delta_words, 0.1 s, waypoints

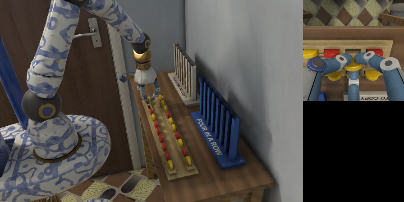R -70 604 948, 1 100 1, 31 -2 95, 9, tips 0 -11 145, 10 5 145, -13 8 146. Base. Camera 1425, -5 54 84, 100 9 0

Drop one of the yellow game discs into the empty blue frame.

R right 15 up 50 near 7 tipnear 1 close 9t500502498i498502500m506496497 B501500500
